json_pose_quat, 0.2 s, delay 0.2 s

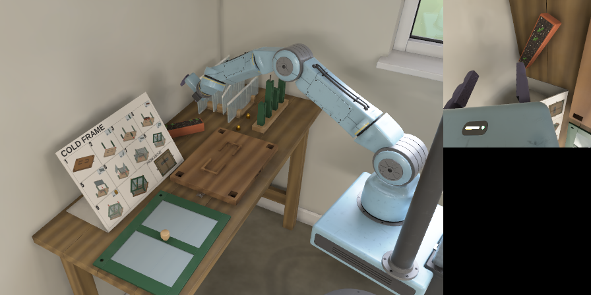R 850 -10 187, 67 -17 -72, -74 -16 -65, 72. Base. Camera -173 989 1018, 53 -59 -60, -75 -66 -1
{"arm": {"position": [0.850, -0.010, 0.187], "rotation": [0.173, -0.688, 0.624, -0.329], "gripper": 0.072}, "base": [0.000, 0.000, 0.000]}

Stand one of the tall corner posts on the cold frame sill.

{"arm": {"position": [0.917, 0.006, 0.117], "rotation": [0.223, -0.742, 0.522, -0.356]}}
